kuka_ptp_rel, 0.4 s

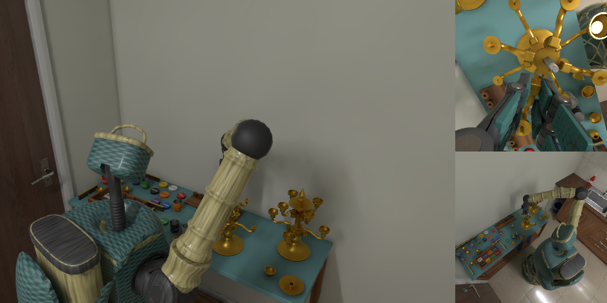R joints 155 12 40 111 -29 -60 167, 603 9 272, 0 -1 -100, -89 46 0, 13. Torso joints 517. Camera -463 -869 1174, 68 57 -46, 66 -75 4

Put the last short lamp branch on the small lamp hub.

PTP_REL {A1 0.62, A2 -2.00, A3 -2.05, A4 2.55, A5 1.66, A6 4.24, A7 -0.68}
GRIP(0.3)
SET_torso({t1 1.0})
